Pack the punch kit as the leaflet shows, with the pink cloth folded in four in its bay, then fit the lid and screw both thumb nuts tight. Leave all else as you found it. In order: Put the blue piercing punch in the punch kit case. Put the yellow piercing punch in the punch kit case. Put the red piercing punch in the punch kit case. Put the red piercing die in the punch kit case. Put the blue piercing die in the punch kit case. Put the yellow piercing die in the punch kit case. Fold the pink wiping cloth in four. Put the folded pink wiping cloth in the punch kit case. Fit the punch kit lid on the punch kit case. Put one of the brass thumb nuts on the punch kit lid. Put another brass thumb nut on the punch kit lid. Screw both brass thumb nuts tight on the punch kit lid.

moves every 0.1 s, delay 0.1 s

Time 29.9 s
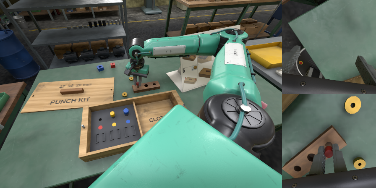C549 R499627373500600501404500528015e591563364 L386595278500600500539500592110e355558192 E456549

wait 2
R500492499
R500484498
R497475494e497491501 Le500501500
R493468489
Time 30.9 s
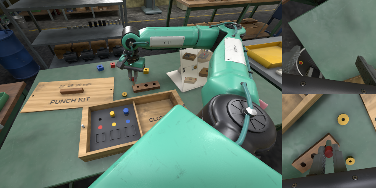C549 R490610362500600501404500528015e580557369 L386594278500600500539500592110e355558192 E456549

R461491448
R460494448
R461498448
R461500448
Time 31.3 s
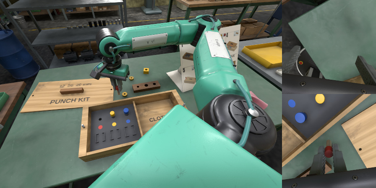C549 R473606339500600500404500528015e554553374 L386594278500600500539500592110e355558192 E456549

R465503453e441495501
R471508461
R481516475
R491523488
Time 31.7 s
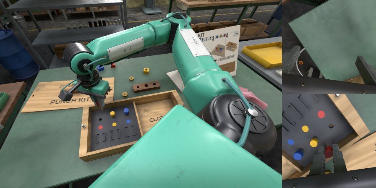C549 R459610321500600500404500528015e533554374 L386594278500600500539500592110e356558192 E456549

R498521496499500501500
R501514499
R501506499
R501501499
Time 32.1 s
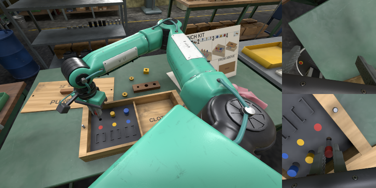C549 R457618319500600500404500528015e531558374 L386594278500600500539500592110e356558192 E456549

hold
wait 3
R501499500
R502499501
hold
